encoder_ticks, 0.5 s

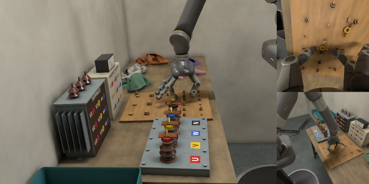R joints -7 37 -12 119 9 30 -33, 522 -30 57, 0 0 -100, 99 12 0, 51, tips 0 -39 176, 30 123 158, 0 35 178, -30 124 157. Torso joints 798. Camera 546 1253 573, 14 -93 -35, -99 -11 -10
1967,2466,1906,3400,2156,2392,1671,51,0,-39,176,30,123,158,0,35,178,-30,124,157,798

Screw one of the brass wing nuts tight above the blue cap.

1978,2493,1919,3397,2172,2360,1672,41,0,-34,176,30,125,157,0,30,178,-30,124,157,798
